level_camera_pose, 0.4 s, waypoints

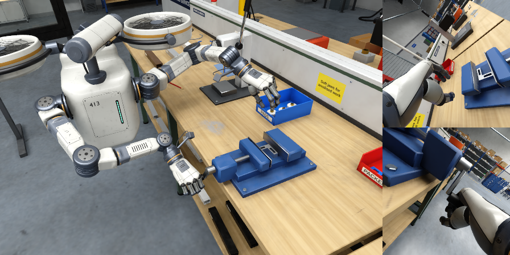R -18 754 638, 28 94 -17, 52 -30 -80, 0, tips 13 32 125, 20 34 84, 5 34 78, -10 36 102, -21 39 95. L 242 514 818, 40 91 -12, -58 35 74, 35, tips 15 -22 125, 24 -72 125, 7 -72 125, -10 -40 66, -22 -39 60. Camera 1605, -4 59 81, 100 6 0
R495688410528594483552470420000t500500500i500500500m500500500r500500500l500500500 L561629454540591488442535574035t500500500i500500500m500500500r500500500l500500500

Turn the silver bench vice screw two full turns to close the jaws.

R493669417528594482552469420000t501503500i500496485l501500499 L560628455540591488442535574035
